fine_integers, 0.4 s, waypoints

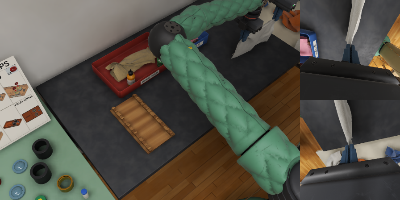R 654 -512 143, 0 0 -100, 100 0 0, 3. L 655 -283 144, 0 -1 -100, -100 1 0, 3. Base. Camera 106 683 1091, 46 -37 -81, -62 -78 0
65369,-51172,14260,22213,22171,59,266,65491,-28311,14388,22091,-22300,133,267,0,0,0

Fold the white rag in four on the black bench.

65858,-51075,14599,22184,22197,24,327,65782,-28147,14795,22268,-22195,54,328,1,-1,2
